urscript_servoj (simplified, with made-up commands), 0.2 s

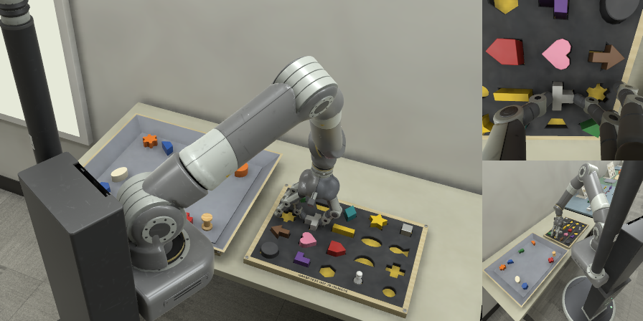R joints 20 53 26 101 -45 40 -99, 602 15 845, -2 3 -100, -43 90 3, 36, tips 0 -30 176, 30 100 174, 0 29 178, -30 100 174. Torso joints 839. Base. Camera -369 -734 2042, 52 57 -64, 75 -66 2
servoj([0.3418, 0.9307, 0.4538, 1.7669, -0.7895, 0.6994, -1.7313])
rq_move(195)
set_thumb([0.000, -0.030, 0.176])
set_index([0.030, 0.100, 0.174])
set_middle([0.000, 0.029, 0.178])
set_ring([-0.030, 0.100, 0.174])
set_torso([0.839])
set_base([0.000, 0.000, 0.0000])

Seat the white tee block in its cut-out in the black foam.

servoj([0.3402, 0.9318, 0.4528, 1.7686, -0.7897, 0.6962, -1.7282])
rq_move(220)
set_thumb([0.000, -0.028, 0.175])
set_middle([0.000, 0.025, 0.177])
set_ring([-0.030, 0.101, 0.174])
set_base([0.000, 0.000, 0.0002])
